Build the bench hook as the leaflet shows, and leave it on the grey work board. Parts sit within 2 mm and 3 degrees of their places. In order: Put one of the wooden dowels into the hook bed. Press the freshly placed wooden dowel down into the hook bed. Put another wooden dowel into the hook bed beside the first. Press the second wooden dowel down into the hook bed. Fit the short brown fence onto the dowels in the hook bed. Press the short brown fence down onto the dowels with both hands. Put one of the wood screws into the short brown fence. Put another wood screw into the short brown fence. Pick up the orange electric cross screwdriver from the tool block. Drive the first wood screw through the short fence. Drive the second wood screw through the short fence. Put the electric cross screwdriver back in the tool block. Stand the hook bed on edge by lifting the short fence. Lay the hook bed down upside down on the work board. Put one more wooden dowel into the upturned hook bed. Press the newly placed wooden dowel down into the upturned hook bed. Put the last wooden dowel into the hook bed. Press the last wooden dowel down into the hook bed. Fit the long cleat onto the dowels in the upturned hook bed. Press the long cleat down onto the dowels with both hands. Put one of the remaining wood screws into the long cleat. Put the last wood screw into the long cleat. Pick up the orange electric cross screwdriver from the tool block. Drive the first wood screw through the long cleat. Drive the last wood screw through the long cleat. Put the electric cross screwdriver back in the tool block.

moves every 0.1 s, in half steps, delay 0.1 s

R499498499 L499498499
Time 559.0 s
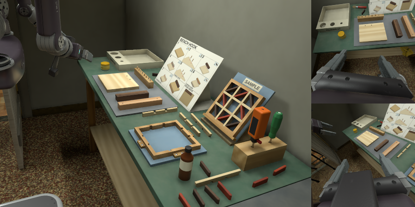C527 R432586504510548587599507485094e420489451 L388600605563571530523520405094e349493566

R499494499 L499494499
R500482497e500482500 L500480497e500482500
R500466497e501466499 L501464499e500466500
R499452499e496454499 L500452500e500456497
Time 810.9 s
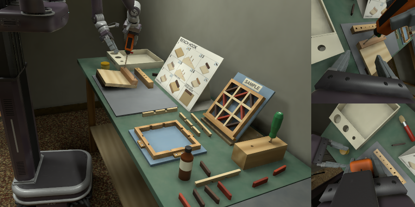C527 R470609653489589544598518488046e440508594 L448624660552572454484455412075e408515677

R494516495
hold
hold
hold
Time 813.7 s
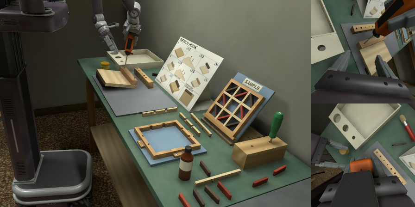C527 R470610652489589544598518488046e440509594 L448624660552572454484455412075e408515677

hold
hold
hold
hold
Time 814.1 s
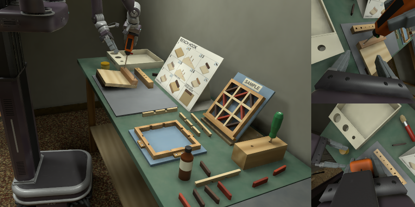C527 R470610653489589543598518488046e440509594 L448624660552572454484455412075e408515677

hold
R496506496
R498494495
R504474493
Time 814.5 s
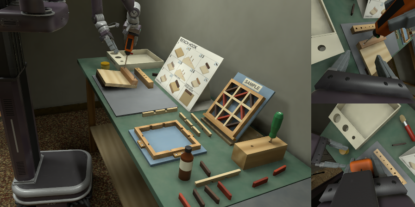C527 R470610652489589544598518488046e440509594 L448625660552572454484455412075e408515677

R510456485
R520458459
R528472434
R535484417
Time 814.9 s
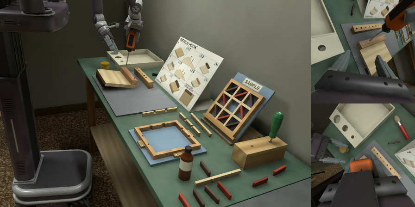C527 R474603647490589543598518487046e440503591 L448624660552572454484455412075e408515677

R537492407
R539494403
R539494403
R534496408498500499500
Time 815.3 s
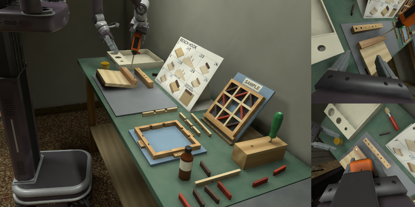C527 R482602627489589544598518487046e446499579 L448624660552572454484455412075e408515677

R529500418
R519508443
R509516464
R502514483
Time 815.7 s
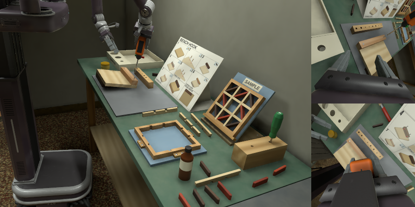C527 R488603612489590543598518487046e450499570 L448624660552572454484455412075e408515677

R498508495
hold
hold
hold
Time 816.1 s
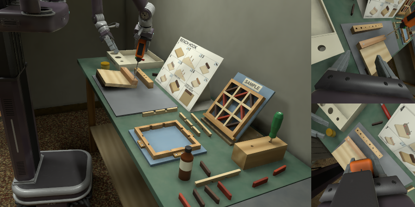C527 R488605611490590543598518487046e451501569 L448624660552572454484455412075e408515677

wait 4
R496498498
R496500500
R497502501501498498500
hold
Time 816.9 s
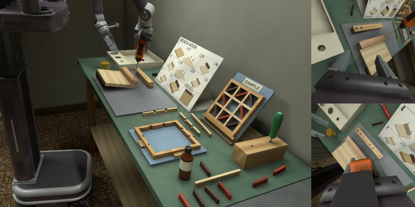C527 R488606611490590543598517487046e451501569 L448625660552572454484455412075e408515677

R496500498
hold
hold
hold
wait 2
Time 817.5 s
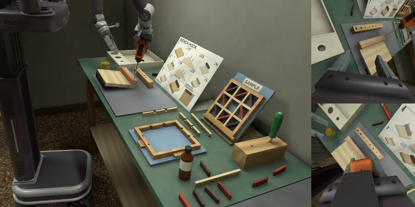C527 R488606612490590543598517488046e451502569 L448625660552572454484455412075e408515677

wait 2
R496498498
R496502498
R497504496
R497506496
R496510496
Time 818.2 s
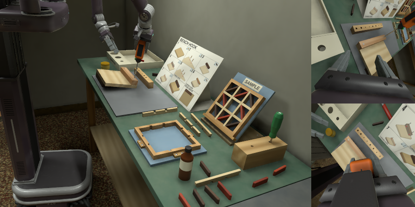C527 R488607612490589543598517488046e451502569 L448624660552572454484455412075e408515677

R495514497
hold
R495512497
hold
